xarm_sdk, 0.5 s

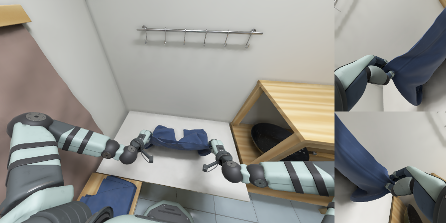R 445 -178 217, 37 1 -93, 93 9 37, 0, tips 15 42 101, 20 53 107, 5 51 106, -10 43 103. L 446 162 222, 37 -4 -93, -92 10 -37, 0, tips 14 -44 99, 20 -51 105, 5 -48 105, -10 -43 102. Base. Head 9 46. Camera 134 12 787, 69 10 -72, 15 -99 0
right.set_servo_cartesian([445.2, -178.3, 216.5, 158.6, 1.1, 95.0])
right.set_gripper_position(0)
right.move_thumb(14.7, 41.9, 100.7)
right.move_index(19.7, 52.9, 106.5)
right.move_middle(5.3, 50.6, 105.8)
right.move_ring(-10.3, 42.8, 102.6)
left.set_servo_cartesian([445.5, 162.3, 222.3, -158.2, -0.1, -96.2])
left.set_gripper_position(0)
left.move_thumb(14.0, -44.2, 99.1)
left.move_index(20.4, -50.6, 105.4)
left.move_middle(5.4, -48.1, 105.1)
left.move_ring(-10.1, -43.4, 102.4)
base.move(0.0, 0.0, 0.0)
head.move(8.6, 45.8)

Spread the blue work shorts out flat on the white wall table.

right.set_servo_cartesian([416.2, -178.8, 198.2, 160.9, 1.1, 95.6])
right.move_thumb(18.6, 70.7, 79.6)
right.move_index(16.6, 24.5, 91.9)
right.move_middle(4.1, 36.1, 98.4)
right.move_ring(-10.3, 42.6, 102.6)
left.set_servo_cartesian([416.3, 152.4, 202.4, -160.9, -0.9, -97.2])
left.move_thumb(18.3, -67.8, 81.7)
left.move_index(15.9, -25.3, 92.4)
left.move_middle(4.0, -36.2, 98.4)
